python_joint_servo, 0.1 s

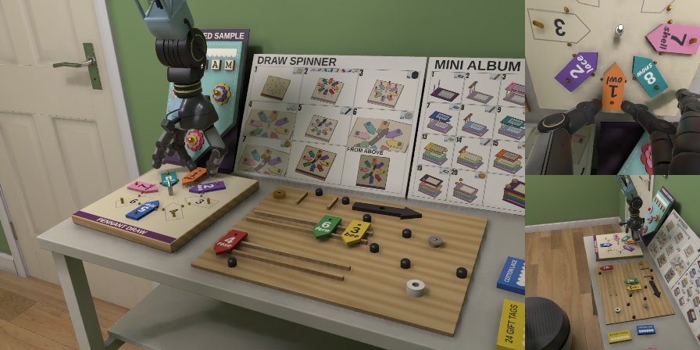R joints 2 78 0 75 2 23 -85, 818 -21 50, 6 1 -100, 15 99 2, 31, tips 0 -29 175, 30 109 168, 0 24 178, -30 116 165. Torso joints 817. Camera -135 -589 495, 84 36 -40, 36 -93 -8
arm.servo_j([0.037, 1.362, 0.004, 1.314, 0.030, 0.408, -1.480])
arm.gripper.move(0.031)
arm.move_thumb(0.000, -0.029, 0.175)
arm.move_index(0.030, 0.109, 0.168)
arm.move_middle(0.000, 0.024, 0.178)
arm.move_ring(-0.030, 0.116, 0.165)
torso.move(0.817)

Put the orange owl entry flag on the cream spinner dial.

arm.servo_j([0.034, 1.349, 0.003, 1.363, 0.029, 0.324, -1.478])
arm.gripper.move(0.016)
arm.move_thumb(0.000, -0.027, 0.175)
arm.move_middle(0.000, 0.020, 0.177)
